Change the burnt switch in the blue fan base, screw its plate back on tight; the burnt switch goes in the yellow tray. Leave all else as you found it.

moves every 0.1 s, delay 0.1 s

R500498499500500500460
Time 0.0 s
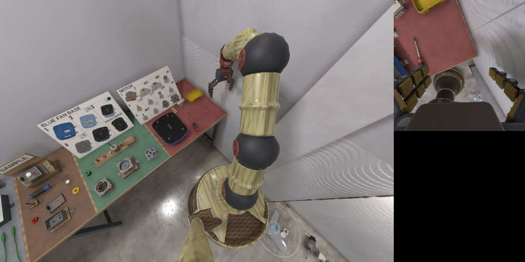C560 R541665422500600500594500533132e541546328

R496501496500500500460
R491507492500500500460
R482516484
R472523478501500500460
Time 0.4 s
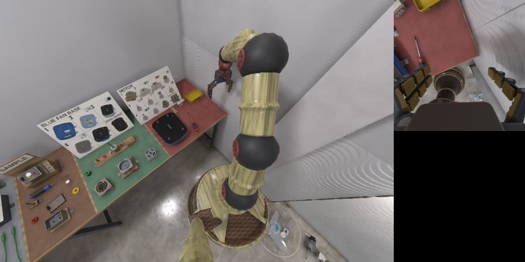C560 R539667420500600499595500533125e540546328

R465530472501500500460
R462533469500500500460
R462534468500500501460
R462534469500500501460
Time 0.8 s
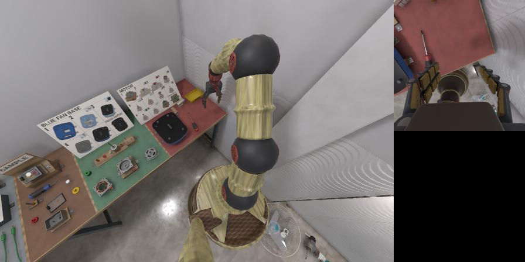C560 R525680409501600500595499532090e535546326

R462534469500500501460
R461534469
R463533470
R465532471
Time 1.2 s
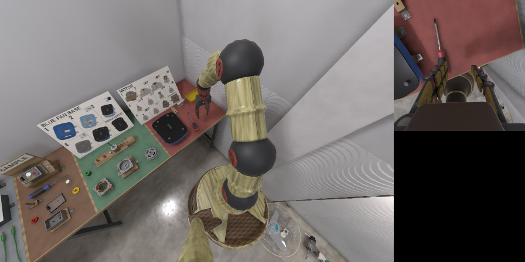C560 R509695397501600500595500532053e527549326

R471526476
R480518482
R490509490
hold
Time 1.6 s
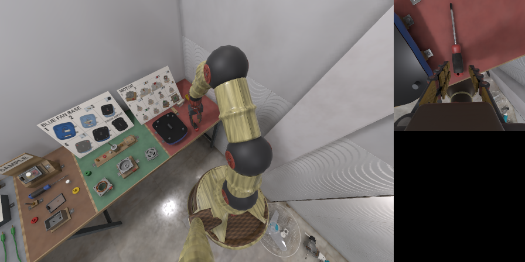C560 R499705388501600500595499533046e520552326

hold
R501498500
hold
hold
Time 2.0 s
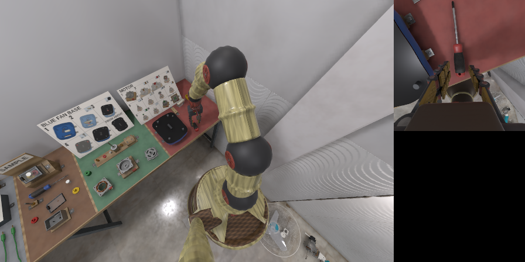C560 R498705388500600500595500533046e520553327

R501498499
R502497499
hold
hold
R501498499
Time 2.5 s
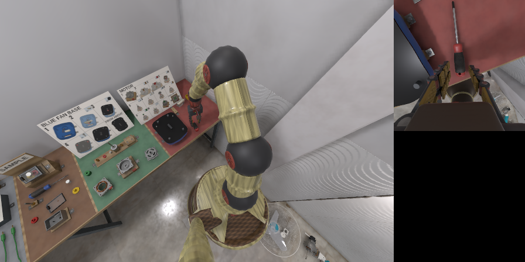C560 R498705388500600500595500533046e520552326

hold
R501500499
R502509500500498500500
R502519501500495500500
R502529501500495500500
R501532501500496500500
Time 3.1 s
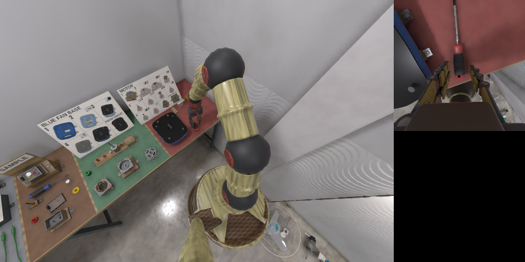C560 R498712389500600500593500537046e518557331

R501525500
R501513500
R501503499
R501500498
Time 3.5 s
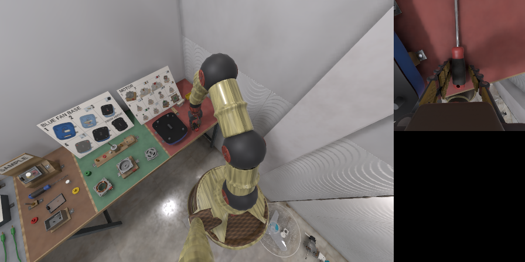C560 R499720388500600499592500539046e517561334

hold
hold
R501498500500500500460
R501498500500500500460
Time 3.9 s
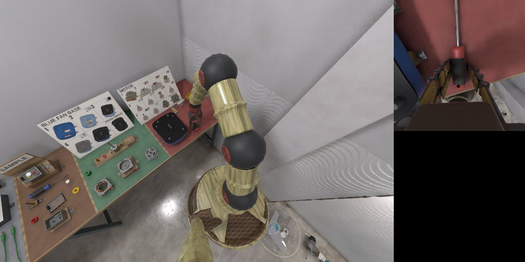C560 R498720388500600500592500539046e517562335

R501498499501500500460
R501499499
R501499499500500500460
hold
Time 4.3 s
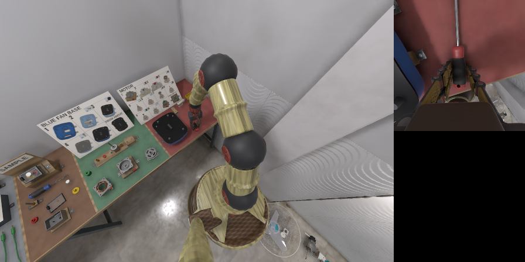C560 R498720388500600500592500539033e517562335

hold
hold
hold
hold
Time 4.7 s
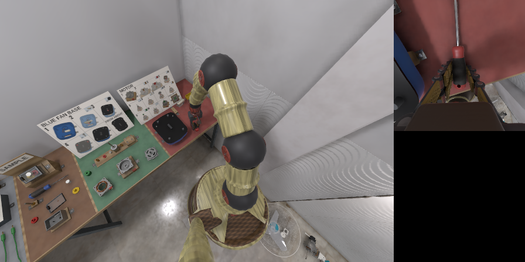C560 R498720388500600500592500539032e517562335

R501497500
R501493500
R501487500
R501476501499498500500
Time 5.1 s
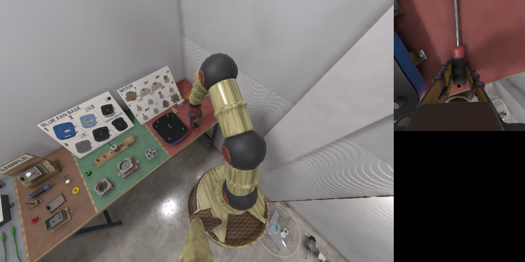C560 R499718388500600500592500539032e517560333

R500466505498495499500
R497460514494488497500
R494459524491481494500
R492463534487473490500
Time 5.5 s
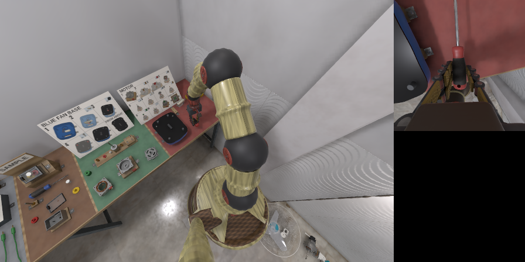C560 R497703394505600493585499553032e517556332

R490468541486468487500
R489471545486465485500
R489473546488463483500
R490478547491462480500
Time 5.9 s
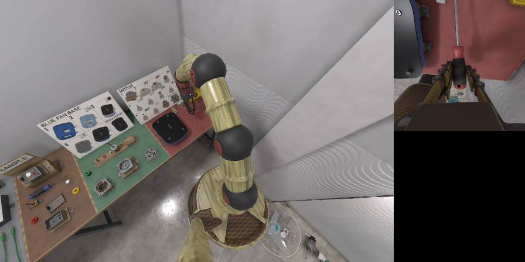C560 R493693409527595482556500583031e510564339

R490485546493463479500
R491497540496468481500
R494507531498475485500
R498511518500484491500
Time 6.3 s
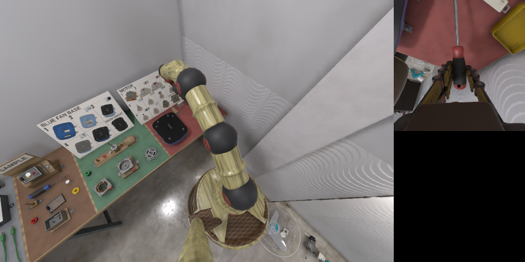C560 R489689427557582493512500599032e497581348

R500508509501492496500
R501504502
R501501499500499500500
hold
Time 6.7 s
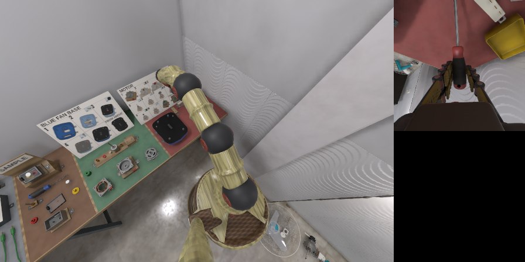C560 R489692430562579499502500600031e493588349

hold
R499503500
R498507500
R495508500
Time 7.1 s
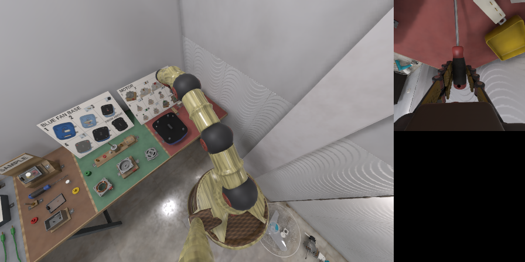C560 R488694431562578499502500600031e492589349

R493505500
R492502499
R493501498500500501500
R493497499500499505500
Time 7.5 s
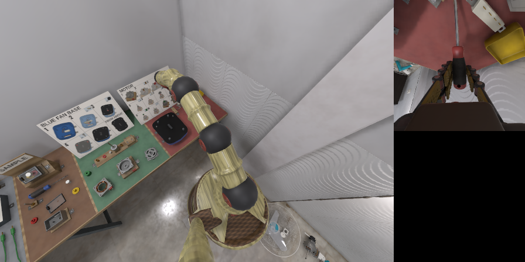C560 R485696431563578499502500600031e490592350

R493493499500499509500
R491489498499498515500
R489486497499498519500
R488486497498498520500
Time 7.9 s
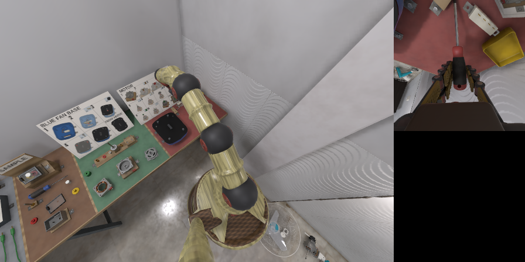C560 R482694431550587501502498600032e494585348

R488486497498499520500
R488488498498499520500
R488488499499499520500
R487489498499498519500
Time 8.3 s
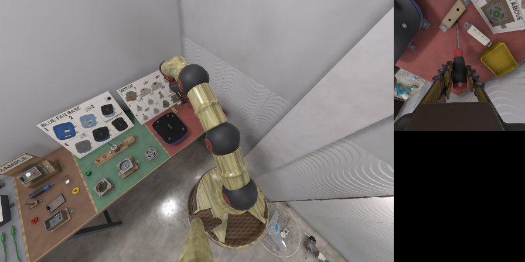C560 R476689431527596500502499600031e500575345

R486489499499499520500
R486490499499499520500
R487490499499500520500
R486491499500500520500
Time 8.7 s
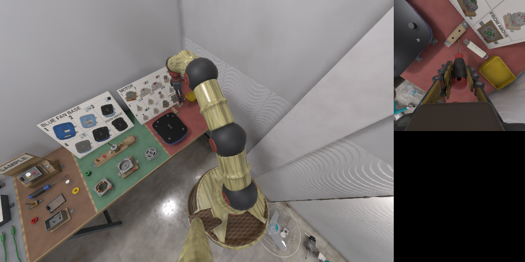C560 R470686431502600501502499600031e507569343

R486492499500499519500
R489494499499499516500
R492494499499499513500
R495491498498500507500
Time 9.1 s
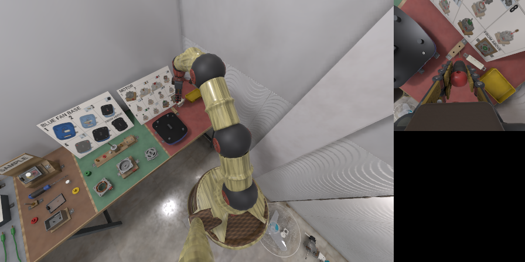C560 R465684431483598502501498600031e511566342

R498485498498500501500
R496475497498500496500
R493467498498500493500
R490460500500500490500
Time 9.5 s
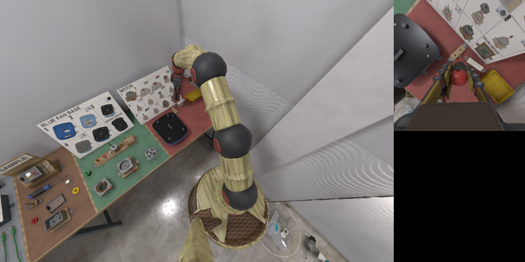C560 R463676431486599500501500600030e510564340

R488459500500500489500
R489463500500500491500
R492472499500500493500
R497485499500500496500
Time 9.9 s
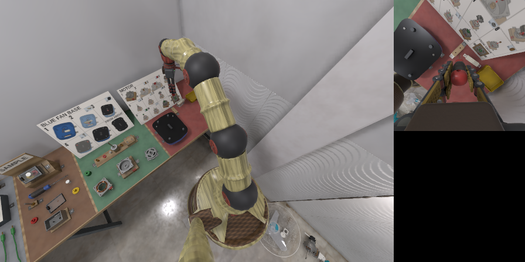C560 R459663431498600500501500600030e506563339

hold
hold
hold
hold
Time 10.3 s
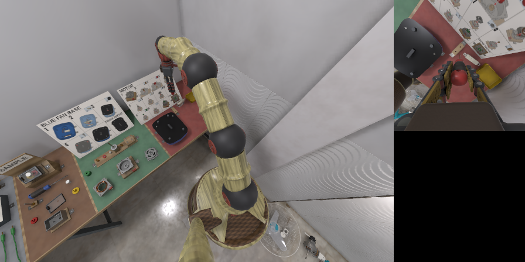C560 R458661431500600500501500600030e504564339

R502497499
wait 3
R500495495500523500500
R499492492500546500500
R498490488500557500500
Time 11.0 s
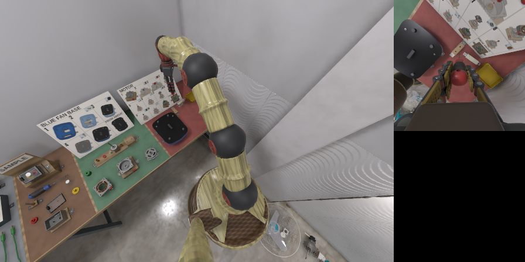C560 R458660430500600500522500598030e504562337

R498491485499557500500
R497492482499557501500
R496492481500558501500
R497494479500558500500
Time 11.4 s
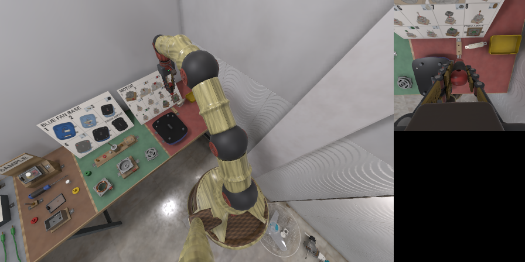C560 R457657425500600500580500560030e504559334

R497496477499558500500
R497498477499558501500
R496498478499558501500
R497498478499558500500
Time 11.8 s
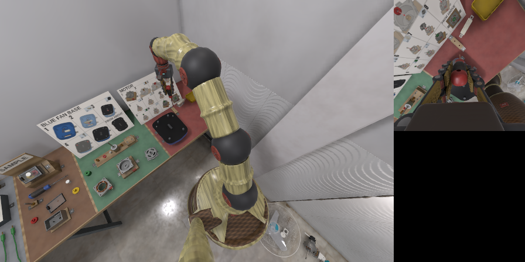C560 R454656416500600500596500472030e505553327

R498498480499558500500
R499498482500558500500
R500497484500557500500
R501498487500557500500
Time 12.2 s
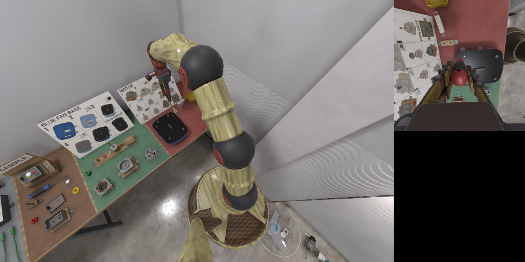C560 R453656409500600500553500415030e505550324

R502498490500558500500
R503498494500558500500
R503498497500554501500
R503503499500535501500
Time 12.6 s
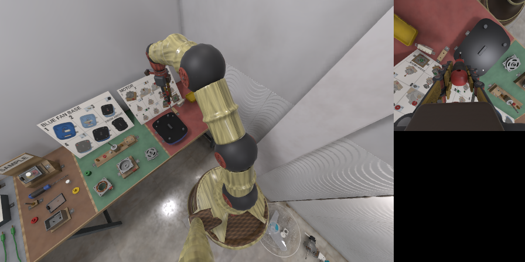C560 R453657405501600500475500403030e506549321

R503508499500514500500
R502507499
R501502499500501500500
hold
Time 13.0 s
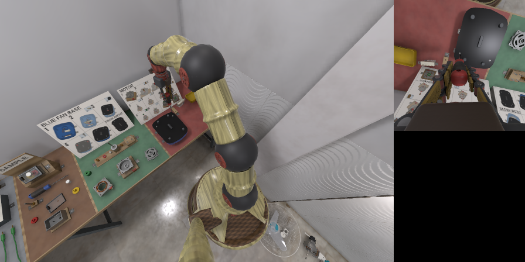C560 R454659405500600500446500416030e505549322

hold
R501504499
R501510500
R501511500
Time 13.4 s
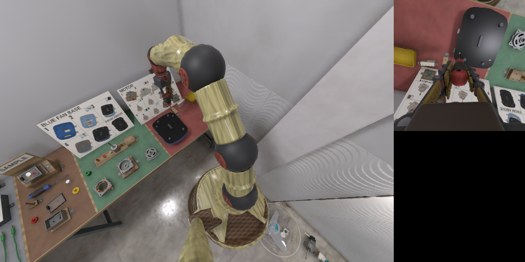C560 R453661405500600500446500416030e505550323

R501507500
R502506499
R502507498500496500500
R501504498501475500500
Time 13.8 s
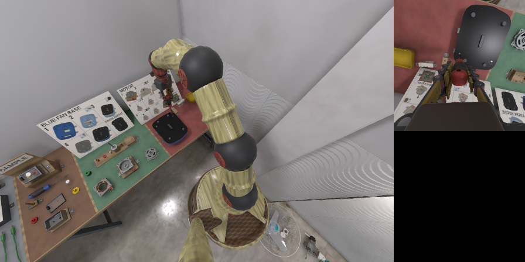C560 R454665405500600500446500416030e505551323

R501502497500452500500
R501502496500439500500
R502502496500437500500
R503501496501437500500
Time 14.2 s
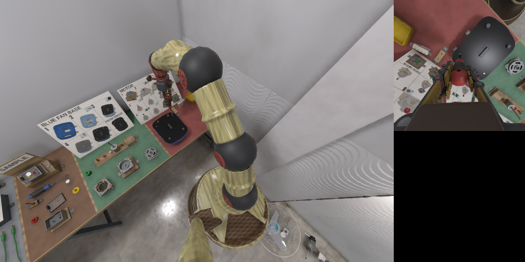C560 R453665404500600500509500400030e504551323

R504501496501436500500
R504501496501436499500
R504501497501436499500
R505500497501437499500
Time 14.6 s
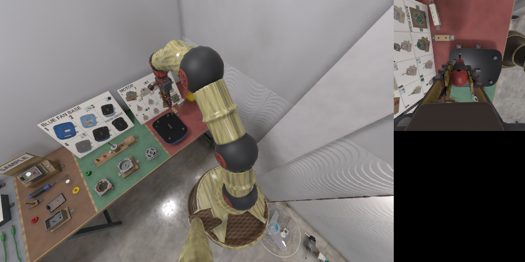C560 R453665403499600499577500436030e505550322

R505500498501437500500
R504500499501436500500
R503500499502436500500
R503500500502436500500
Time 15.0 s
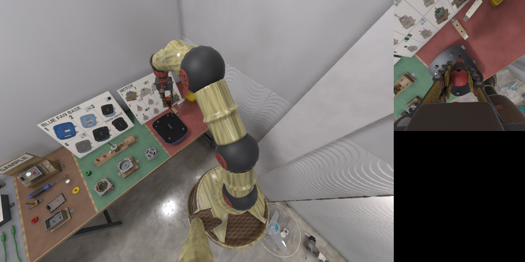C560 R455665402500600499595500531030e505550322

R503500500502436500500
R503500501501436501500
R502500501501437501500
R502500501500437501500
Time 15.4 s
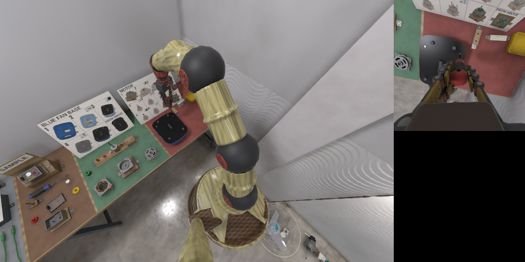C560 R455665402501600500546500589030e505550322

R501500500500436501500
R501500500500436502500
R501500500500436502500
R500500500499437501500
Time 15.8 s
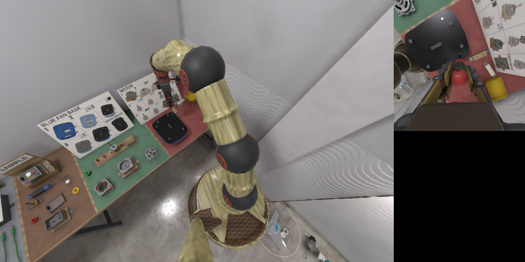C560 R456665403501600501449500586030e505550321

R500500499499437501500
R499500499499436501500
R500500498498440501500
R500501498498461500500
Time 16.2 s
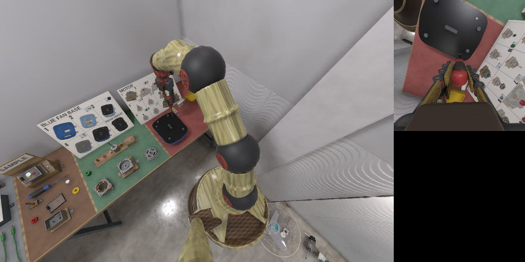C560 R455665404501600502401500515030e505550321

Re497501508
R502501497498497500500
hold
hold
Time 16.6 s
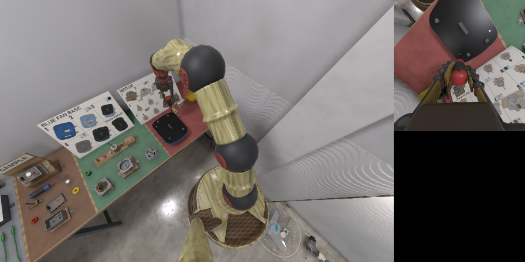C560 R455665404500600502400501491030e505549322

R502495497
R502491497498504500500
R503490497498525501500
R503494498499548501500
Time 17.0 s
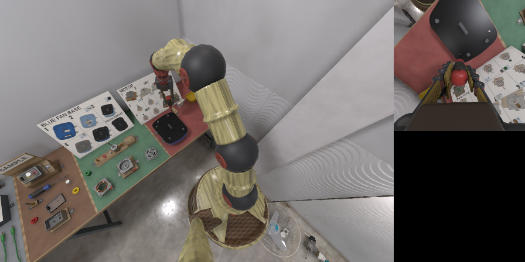C560 R455663404500600501400500496030e506549321

R503498498499560500500
R502499497500562500500
R501498497500563500500
R501497497500563500500
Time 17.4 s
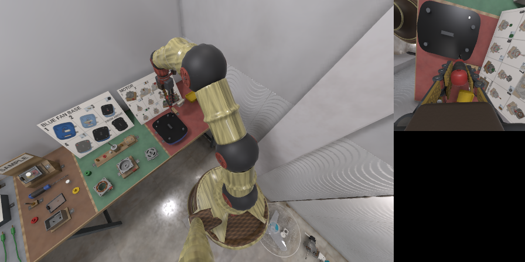C560 R456663403500600500430500572030e506548321

R501497497500563500500
R501498497500563500500
R500498498500563500500
R500498498500563501500
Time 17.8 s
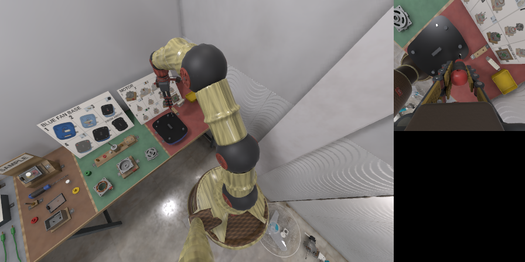C560 R456663402501600500512500599030e506548320

R500498498500563501500
R500498498500564501500
R499498499499564500500
R499499500499563500500
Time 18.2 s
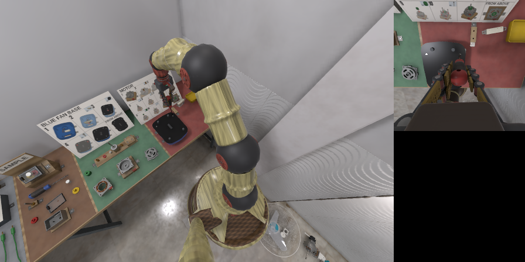C560 R455663402500600500579500561030e506548320

R499499501500563500500
R500498501500563501500
R500497500500563501500
R501498501500563501500
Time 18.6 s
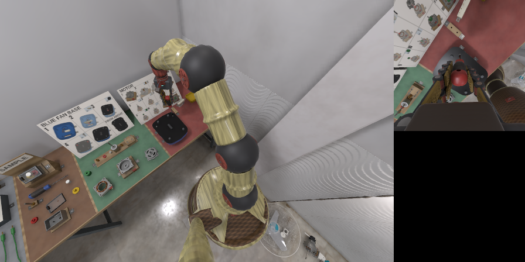C560 R454663402500600500597500476030e506549321

R501498501500563500500
R501499501500563500500
R502498501500563500500
R502499501500559500500
